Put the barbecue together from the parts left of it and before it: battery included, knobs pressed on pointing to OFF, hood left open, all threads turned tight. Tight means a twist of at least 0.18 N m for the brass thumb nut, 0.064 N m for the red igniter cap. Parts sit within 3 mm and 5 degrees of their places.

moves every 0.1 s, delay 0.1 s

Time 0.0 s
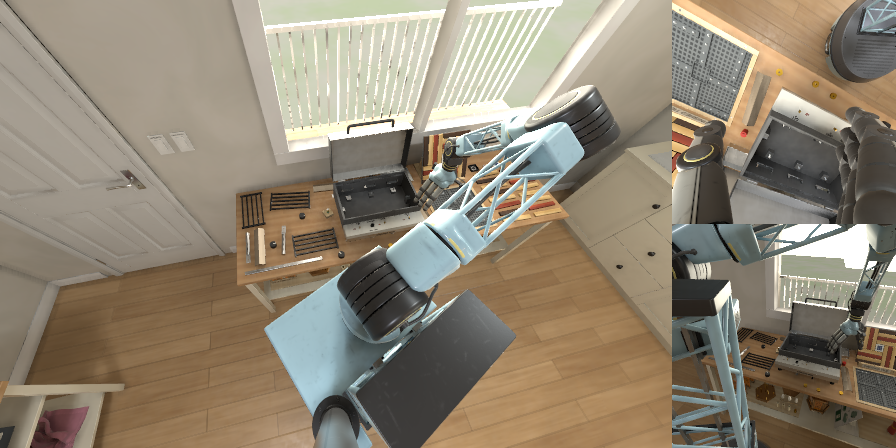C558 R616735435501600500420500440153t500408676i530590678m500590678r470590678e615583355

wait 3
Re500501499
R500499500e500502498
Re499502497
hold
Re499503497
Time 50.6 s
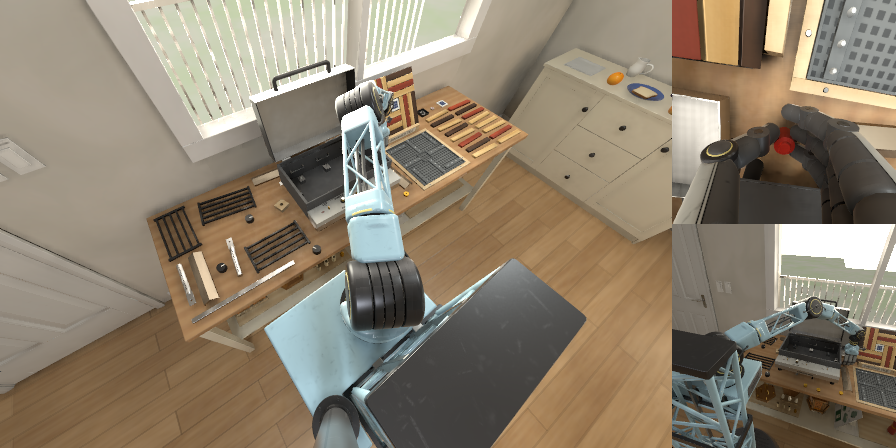C558 R550727507500600500565500424013t500482675i530505676m500518678r470518678e515607409

R500471500
R500478499
R500488500
hold
hold
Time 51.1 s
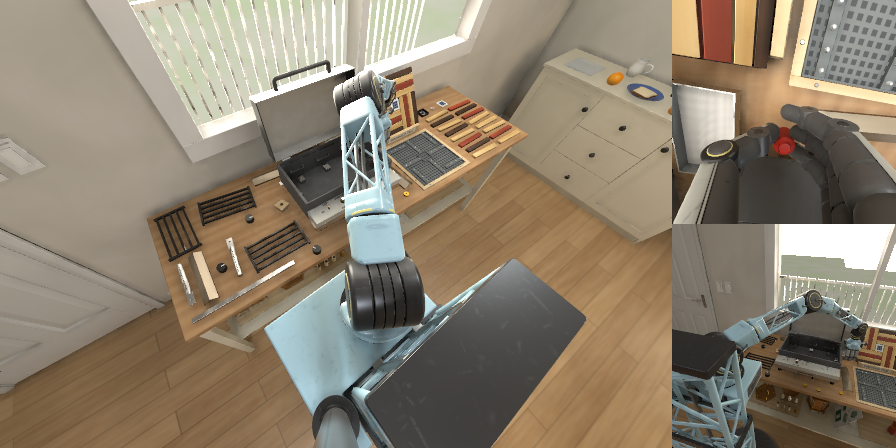C558 R550718507500600500565500424013t500482675i530504675m500518678r470518678e515601408

hold
R499492498500495500500
R498485496500489500500
R497475494500483500500
R497470492499479500500
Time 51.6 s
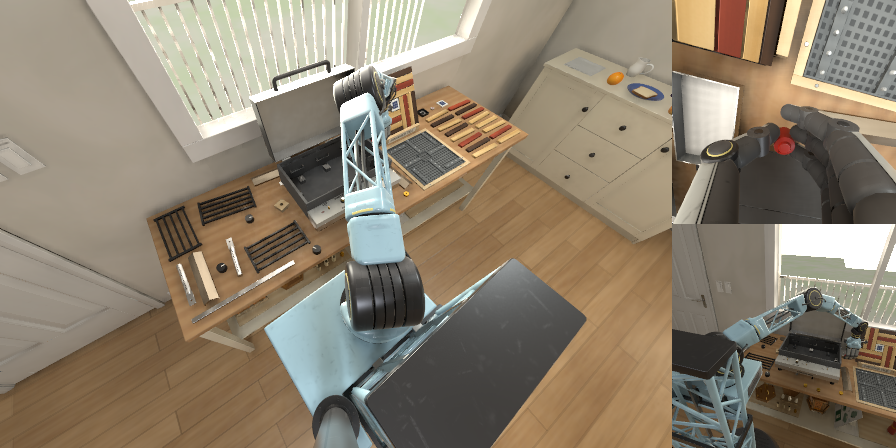C558 R550713505500600500575500434013t500482675i530504675m500518678r470518678e514595406

R497462492500474499500t500508497m500492497
R496459490500470499500
R494459488500469499500
R494464486499468499500
R493471484499468500500
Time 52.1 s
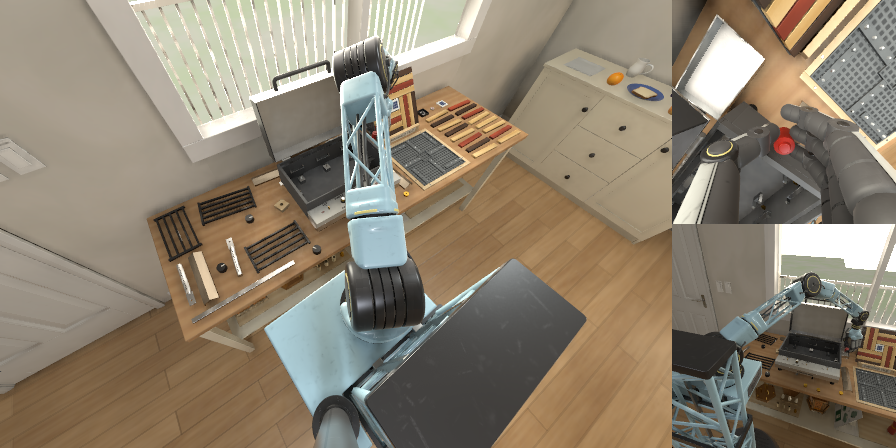C558 R547693500501600501598499481013t500482675i530504675m500518678r470518678e513575399

R493477482500468500500
R492485479500468500500
R490491477500468499500
R490497476500468499500
R490498475500468500500
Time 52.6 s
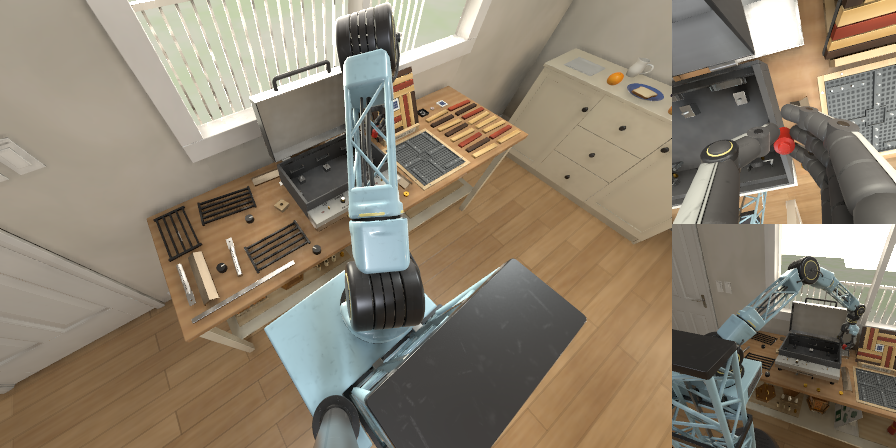C558 R543686488501600502592498540013t500482675i530504675m500518678r470518678e514559391

R491499475500468500500
R490499475500468500500
R489500475500468500500
R490499475500468499500
R491499475500468499500
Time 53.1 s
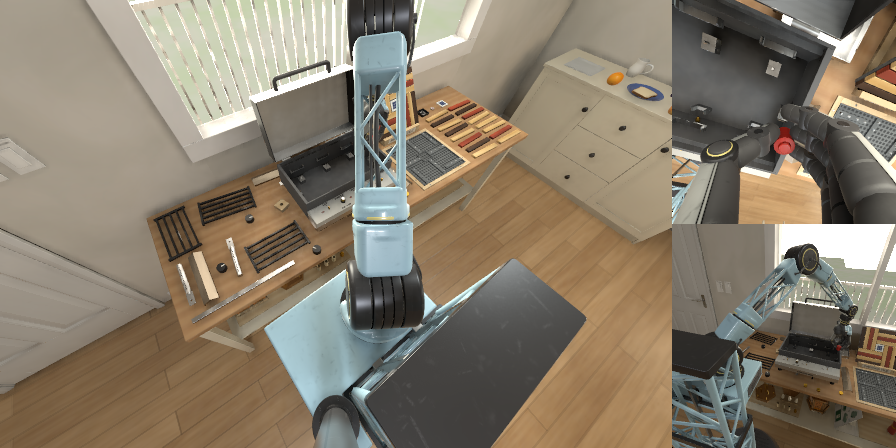C558 R537686475501600503554497584013t500482675i530504675m500518678r470518678e518547383

R490499475500468500500
R490500475500468500500
R491500476500468500500t500507498m500492497r500492497
R490499476500468500500
R491500476500468500500
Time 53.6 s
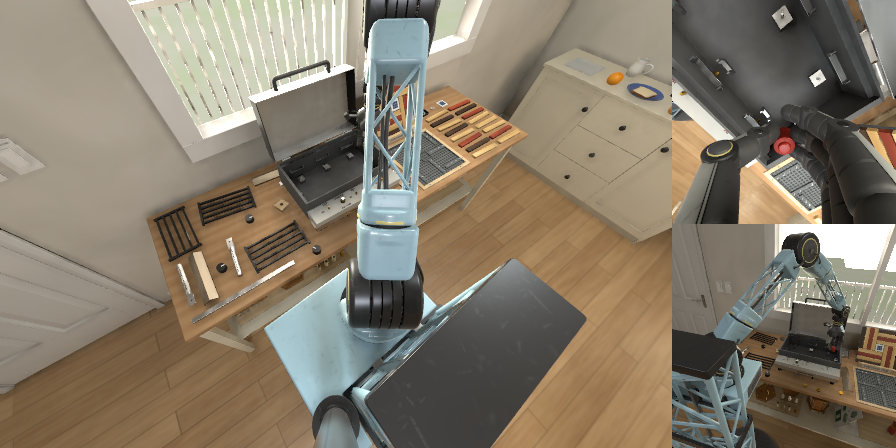C558 R532686462499600503497497600013t500482675i530504675m500518678r470517678e524539375

R491500477500468500500
R491500479500470501500
R495499487500481501500
hold
hold
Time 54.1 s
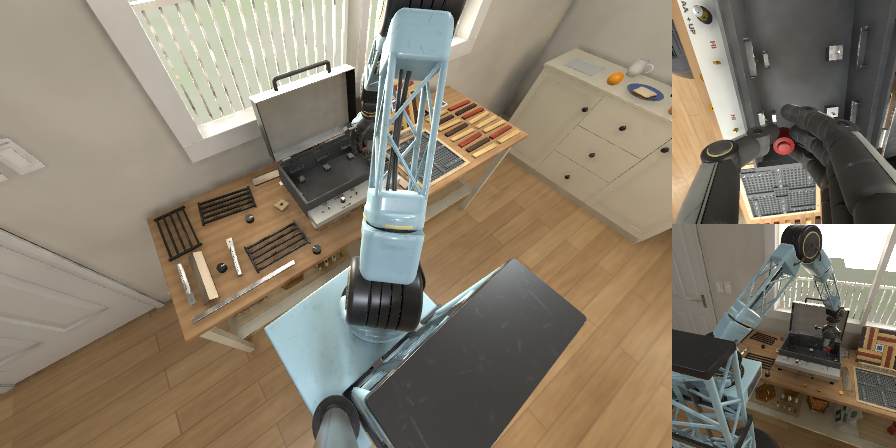C558 R529686454497600503458496590013t500482675i530504675m500518678r470517678e530535370

hold
R497500491500487500500
R493501482500474500500
R491500478500468500500
R491500479500468501500
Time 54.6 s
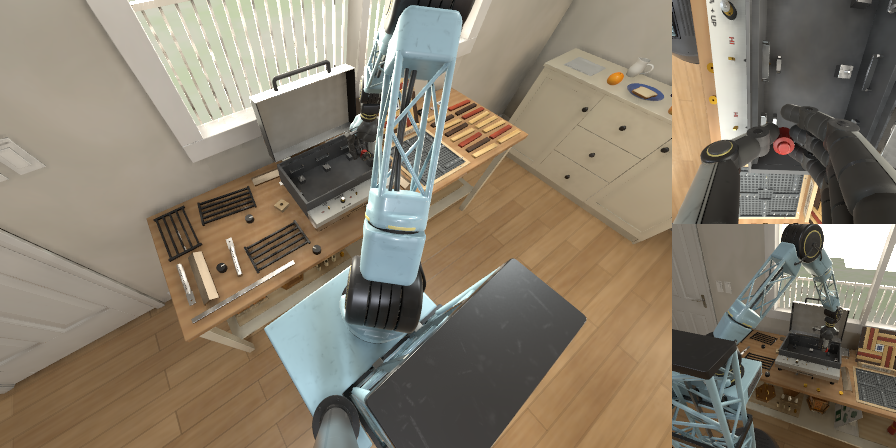C558 R526686448496600502433496574013t500482675i530504675m500518678r470517678e533533368

R492501479500468501500
R492501479500468501500
R491500479500468500500
R491501479500468500500
R492501479499468501500
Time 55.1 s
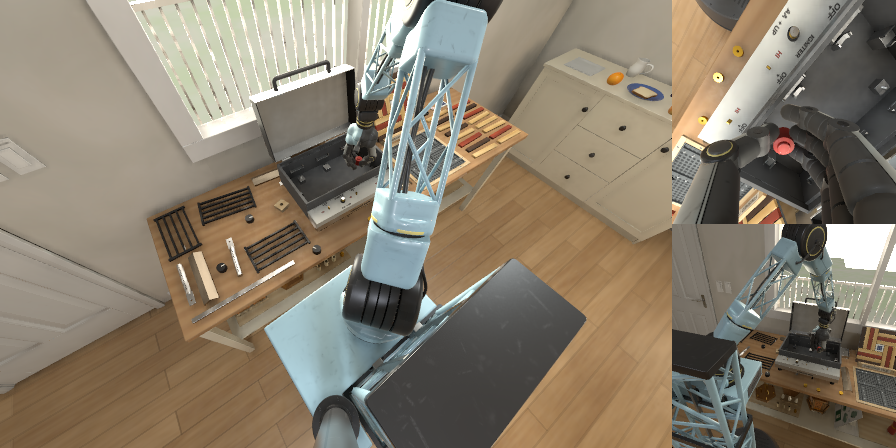C558 R522687437495600499403495523013t500482675i530504675m500517678r470517678e540530363

R492501480499468501500
R492501480500468501500
R491501479500468500500
R491501479500468500500
R491501479499468501500
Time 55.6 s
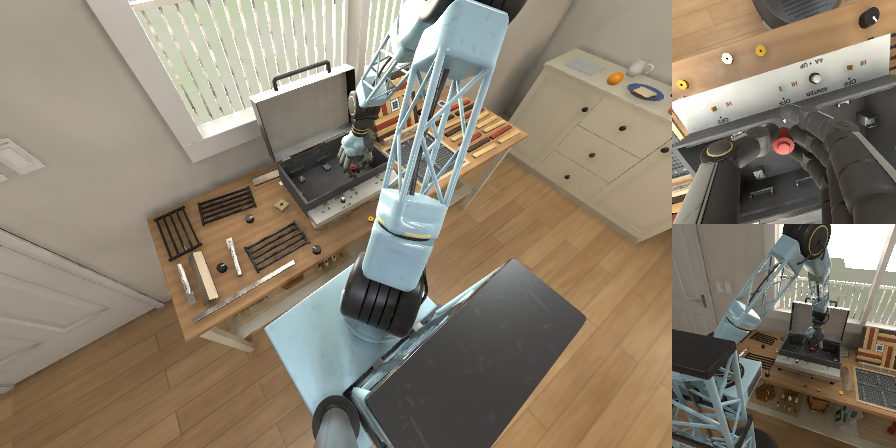C558 R517687426496600496407495465013t500482675i530504675m500518678r470517678e545529360

R492500480499468501500
R492500479500468501500
R491501479500468501500
R491501479500469500500
R492501481500470500500
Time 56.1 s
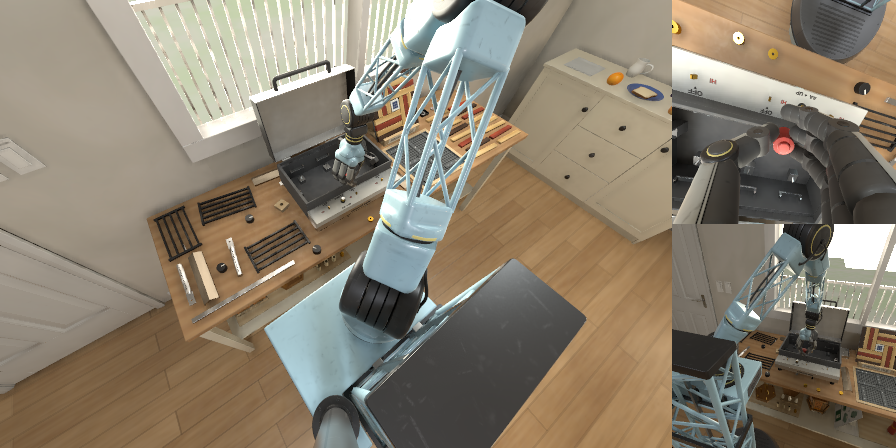C558 R513688415498600493442493419013t500482675i530504675m500517678r470517678e549528357

R492502482500472501500
R494509485499477501500
R496518489500483500500
R497524493500490500500
R498524497
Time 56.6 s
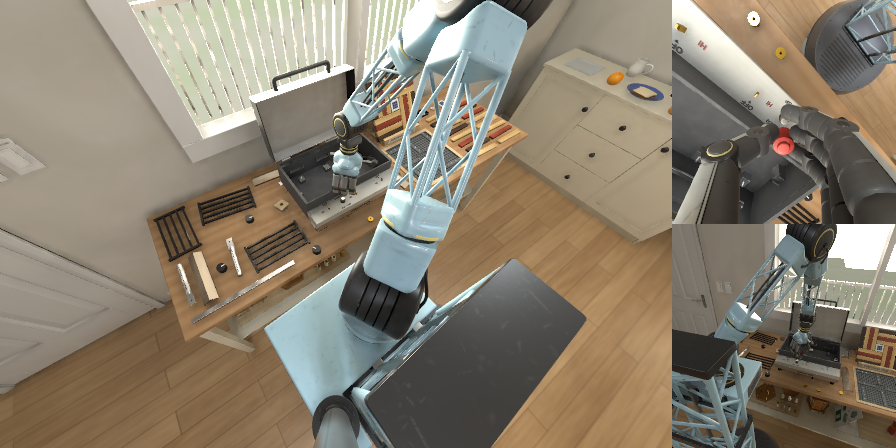C558 R510694408500600492477493403013t500482675i530504675m500517678r470517678e550531361

R500515499500499500500
R500506500
hold
hold
R502502499501500500500
